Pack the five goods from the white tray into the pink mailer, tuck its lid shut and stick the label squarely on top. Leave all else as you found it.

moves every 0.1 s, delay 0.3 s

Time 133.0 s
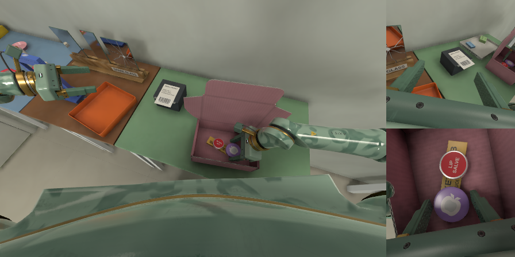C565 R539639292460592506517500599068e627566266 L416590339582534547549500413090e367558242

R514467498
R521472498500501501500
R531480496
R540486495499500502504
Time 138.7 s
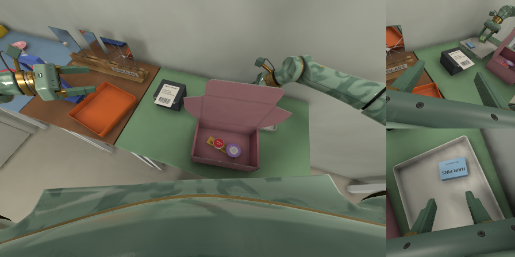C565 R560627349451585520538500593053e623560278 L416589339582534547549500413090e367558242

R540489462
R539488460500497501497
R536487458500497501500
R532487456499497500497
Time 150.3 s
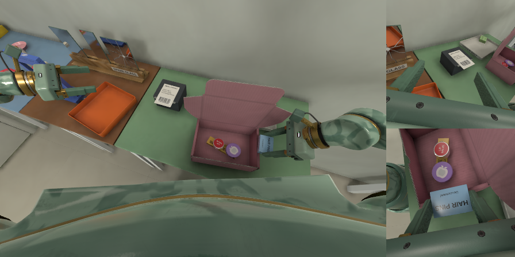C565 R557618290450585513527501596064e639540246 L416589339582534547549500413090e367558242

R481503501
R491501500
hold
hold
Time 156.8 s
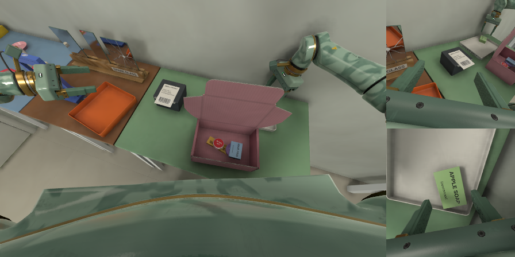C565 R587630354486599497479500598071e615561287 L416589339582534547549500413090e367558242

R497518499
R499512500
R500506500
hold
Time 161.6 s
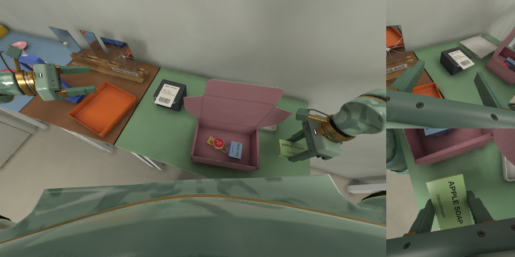C565 R575616285481598492523512596055e639538246 L416589339582534547549500413090e367558242

R446505516504500499500e467547550
R446506517504500499500
R447506516503500498500
R450505515503500498500
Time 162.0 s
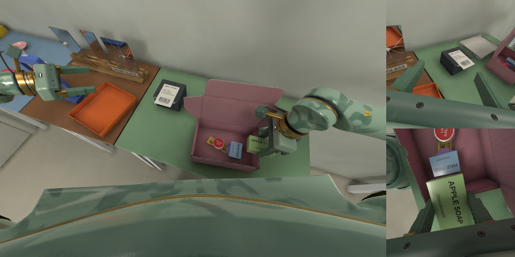C565 R552618291483599497525507596055e629560266 L416589339582534547549500413090e367558242

R455504513503500499500e458515537
R468502509503500500500e470503527
R480501506e482496519
R491500503e492495509
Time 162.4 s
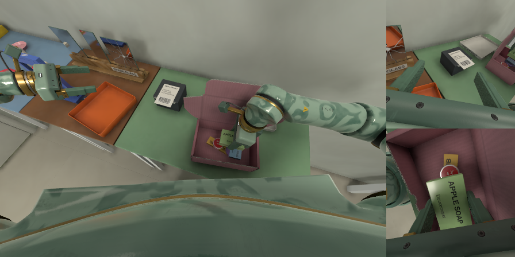C565 R531621297486599501526502597055e610572285 L416589339582534547549500413090e367558242

hold
hold
R500500499
hold
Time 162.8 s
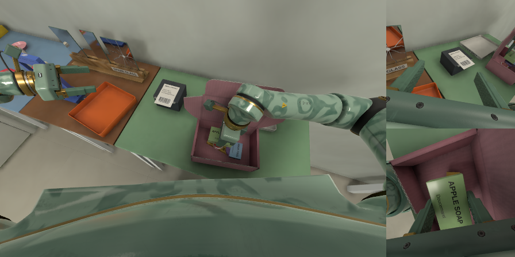C565 R525621299486599503526501597055e605571290 L416589339582534547549500413090e367558242

hold
R500506500
R499515500
R499525500e497506498
R499531500e497506498
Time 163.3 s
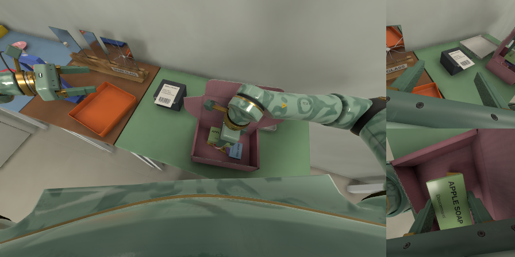C565 R525622299486599503526501597055e605571290 L416589339582534547549500413090e367558242

R499526500
R500517499501500500509
hold
hold
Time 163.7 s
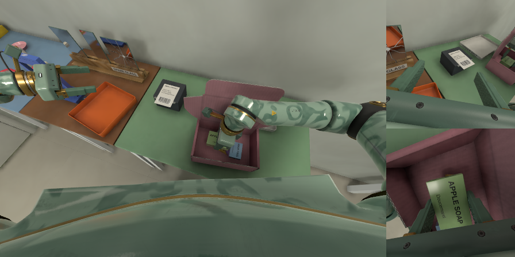C565 R524634299486599503526501597055e604574288 L416589339582534547549500413090e367558242

R500500500
hold
hold
hold
hold
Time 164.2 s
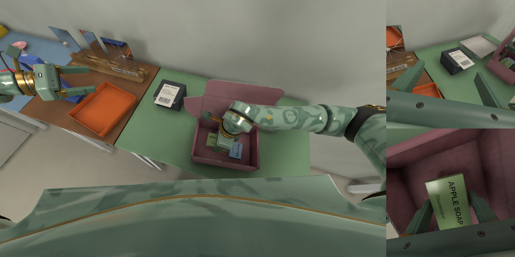C565 R524636299486599504526500597064e604575288 L416589339582534547549500413090e367558242

R500493500
R500484499
R498470498
R495459497
R490455494
R485456490
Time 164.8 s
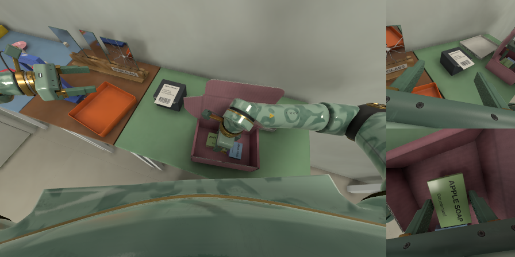C565 R524631299486599504526500597064e604572290 L416589339582534547549500413090e367558242

R479455490499499500500
R475453493
R475453501
R478454508
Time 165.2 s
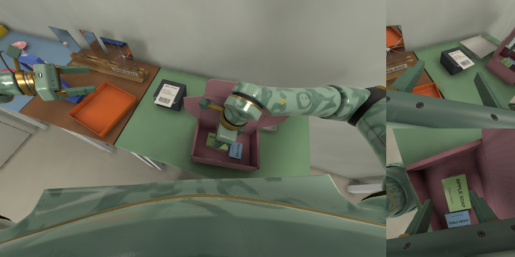C565 R519612296486599504526500597064e598564299 L416589339582534547549500413090e367558242

R481456514e475476516
R483459517
R488471514500501500500
R493482509
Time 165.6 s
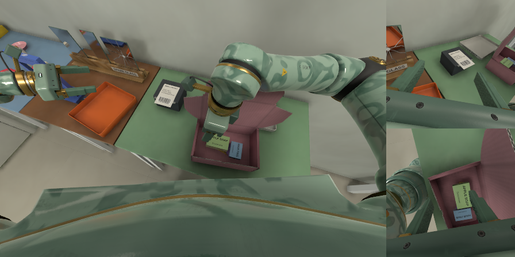C565 R509592297486599503525500597064e586554308 L416589339582534547549500413090e367558242

R497492504
hold
R500500500
hold
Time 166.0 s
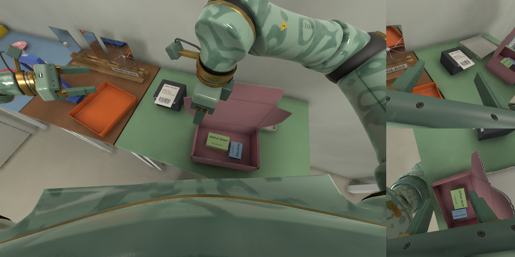C565 R505581303486599503526500597064e581548311 L416589339582534547549500413090e367558242

hold
B495503496
B486507490
B476512482
B468516476
B461519471
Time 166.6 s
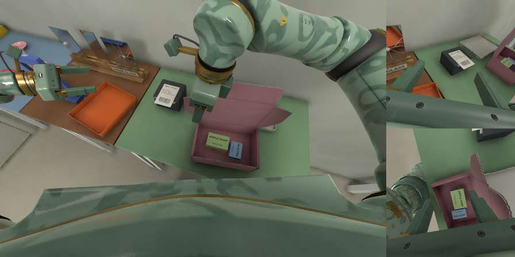C565 R505581302486599503526501597064e581548308 L416590338582534546549500413090e367558241

R500499499 B458521468
B456523466
B455523466
B457522468
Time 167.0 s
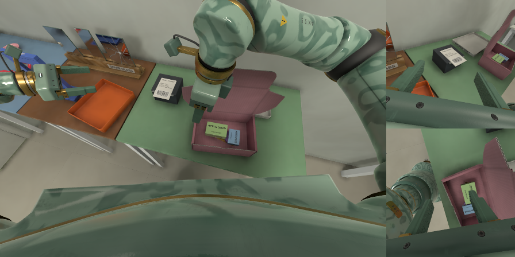C565 R505581303486599503526500597064e581548307 L416589339582534547549500413090e366558241

B462519471
B470515477
B478511484
B487506490
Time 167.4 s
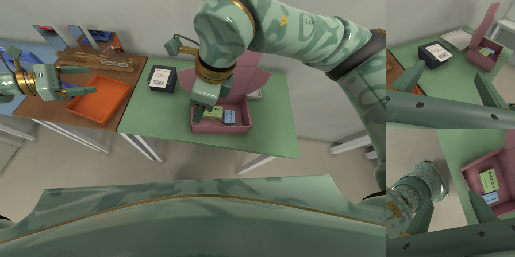C564 R505581303486599504526500597064e581548308 L416589339582534547549500413090e367558242

hold
hold
hold
hold
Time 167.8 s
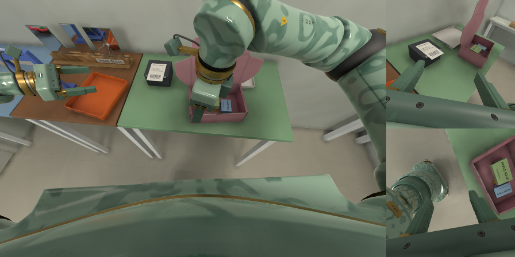C564 R505581303486599504526500597064e582548311 L417589339582534547549500413090e368558242

hold
hold
hold
hold
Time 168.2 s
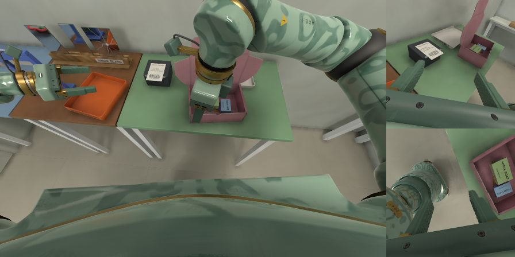C565 R505581303486599503526500597064e581548311 L416589339582534547549500413090e367558242

hold
R500501500 L500501499
R500507500e502497503 L500507500e500508500
R500514500e504499506 L500515500e500516501
R500520500e503505507 L501521501499500500500e499521501
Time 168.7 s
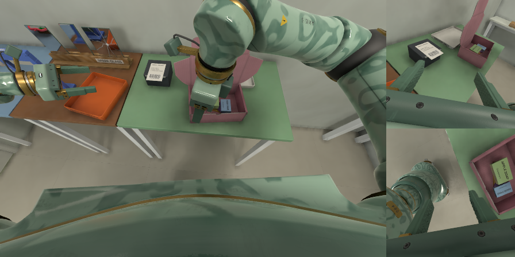C565 R505581303486599503526500597064e581548311 L416589339582534547549500413090e367558242

R500525500499500500500e503511507 L500526501e500524501
R501525500e502513507 L500525500e500523501
R500522500e501514507 L500522499e499520501
R500518500e500513507 L500518499e498516501
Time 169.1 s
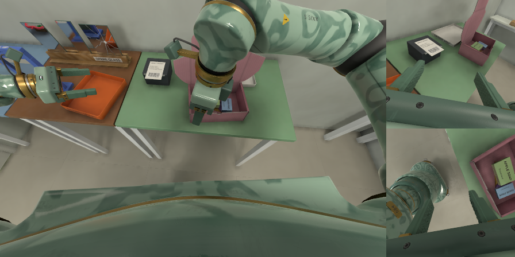C565 R505582300486599503526501597064e583543311 L417591337582534546550500413090e367561240

R500517499e499513507 L500517500e498516501
R501518499e499514508 L501519500e498517501
R500519500e499515508 L501519500e498517501
R500518500e499514508 L500517499e498516500
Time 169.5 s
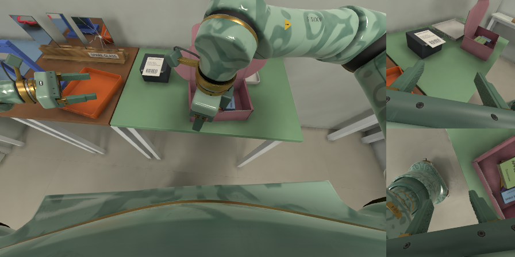C565 R505583297486599503526501597064e583541310 L417592333582535546550500413090e367560236

R500517499e498513508 L500516499e498515500
R500517499e498512509 L501517499e498515501
R500515499501500500500e498510509 L500514499e497514500
R500508499e498504507 L500507499501500500500e497509499
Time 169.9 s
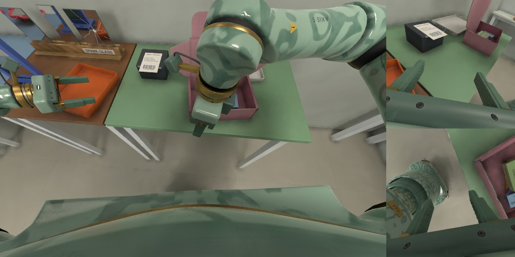C565 R505582293486599502526501597064e583538309 L417591329582535546550500413090e366558232

R500501499e499498503 L500500499
hold
hold
hold
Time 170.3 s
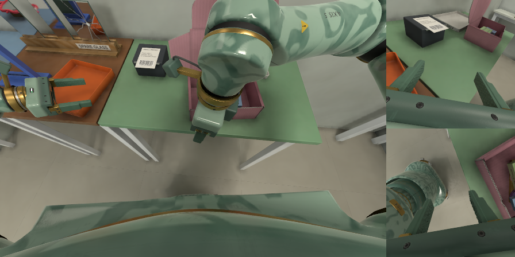C565 R505580289486599503526500597064e582532308 L417589324581534547550500413090e365554228

hold
R502496504500500501500 L505500502500502500500
R505490509501499502500 L511499506500504501460
R510482518501498504500 L520497513500507501460
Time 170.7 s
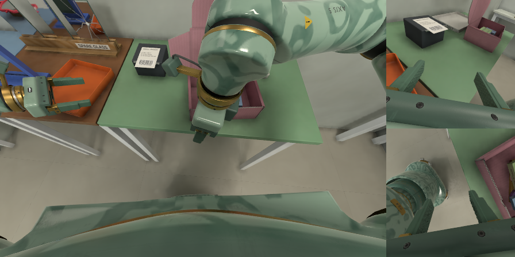C565 R505580289486599503526500597064e582533308 L417588325581534547550500413090e365554228

R513475527501497505476 L529495518499510502460
R516469533502497506500 L536493524499511502463
R517466536502497506500 L540492527499510502500
R518465537502497507500 L542491527500509502500
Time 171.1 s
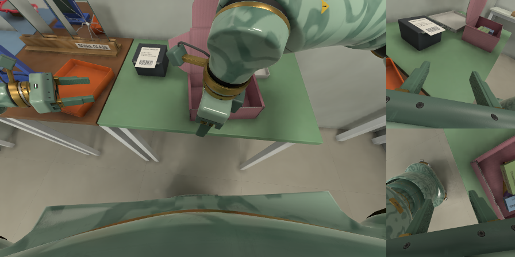C565 R508574295482598504524500597064e591529306 L424588329585535540542501409049e369562238

R517465537502497507500 L542491526500508502500
R517465537502497507500 L543491524499508501500
R517466537502497507500 L544491522500507501500
R518465537502496507500 L546492519500506501500
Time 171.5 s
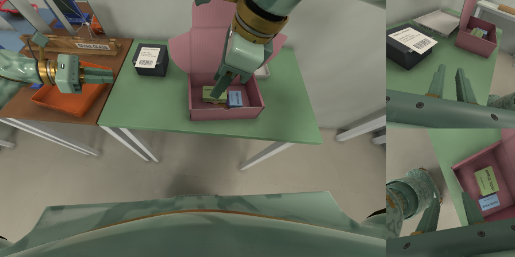C565 R516560310473596506519500598040e602524299 L441585340589538526528501404020e378568257

R518465537502496507500 L547493517500505501500
R517465538501496507500 L548493516500505501500
R518469537501496507500 L546493515500505501500
R518474536501496508500 L543493513500504500500
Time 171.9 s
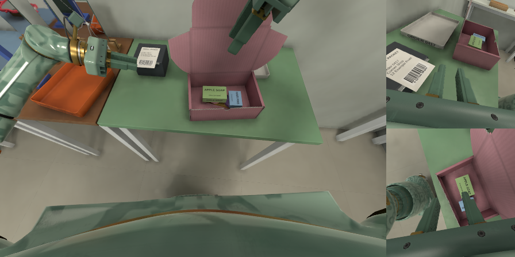C565 R523544327462593506514499599040e606520296 L460581349591539516517500402020e390569274

R519481533501495509500 L538494511500504500500
R520492528501494509500 L527496508
R521502523501494510500 L516498505501501501500
R521511518501493511500 L507499502
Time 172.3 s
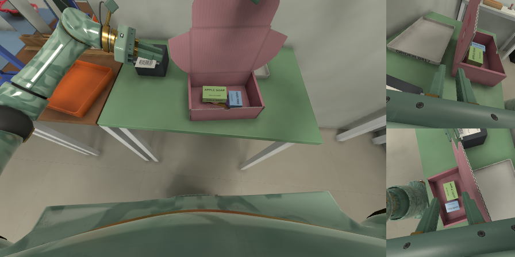C565 R531532343452588504508500600040e604517296 L480579355591540509510499400020e403567286

R520517514500492512500
R516517510500494509500
R510513505500496506500
R504506501
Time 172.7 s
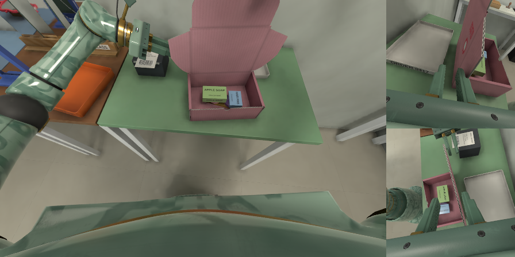C565 R540534352439579498497500600040e607522296 L486578357591541507508500400020e406567289

hold
L500499499
hold
hold
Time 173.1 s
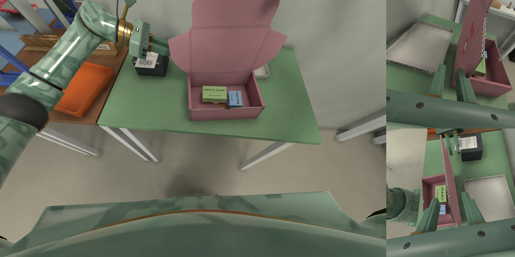C565 R544539354433574495492500600040e608525296 L486578357591541507508500400020e406567289

hold
hold
R500499498
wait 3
R497504500
R493510499500501500500
R488517499
